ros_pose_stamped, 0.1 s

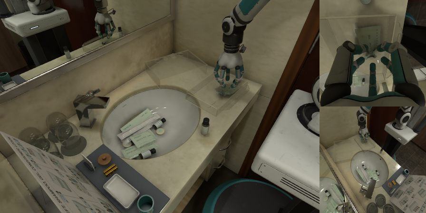R 416 -192 868, -11 0 -99, -49 87 6, 46, tips 0 -31 147, 29 -10 147, 18 25 147, -18 25 147, -30 -9 146. Base. Camera 149 565 1416, 50 -54 -68, -76 -65 -4
pose: {position: {x: 0.4162, y: -0.1920, z: 0.8679}, orientation: {x: 0.254, y: -0.966, z: -0.017, w: 0.054}}
gripper: {position: 0.0462}
thumb: {thumb_x: 0.0000, thumb_y: -0.0312, thumb_z: 0.1469}
index: {index_x: 0.0290, index_y: -0.0096, index_z: 0.1467}
middle: {middle_x: 0.0182, middle_y: 0.0250, middle_z: 0.1468}
ring: {ring_x: -0.0182, ring_y: 0.0253, ring_z: 0.1465}
little: {little_x: -0.0296, little_y: -0.0094, little_z: 0.1463}
base: {forward: 0.0000, left: 0.0000, turn_left: 0.000}

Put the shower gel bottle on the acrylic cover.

pose: {position: {x: 0.4164, y: -0.1923, z: 0.8751}, orientation: {x: 0.254, y: -0.966, z: -0.017, w: 0.054}}
gripper: {position: 0.0504}
thumb: {thumb_x: 0.0000, thumb_y: -0.0342, thumb_z: 0.1469}
index: {index_x: 0.0330, index_y: -0.0106, index_z: 0.1467}
middle: {middle_x: 0.0202, middle_y: 0.0280, middle_z: 0.1468}
ring: {ring_x: -0.0202, ring_y: 0.0283, ring_z: 0.1465}
little: {little_x: -0.0326, little_y: -0.0104, little_z: 0.1463}
base: {forward: -0.0002, left: 0.0002, turn_left: 0.000}
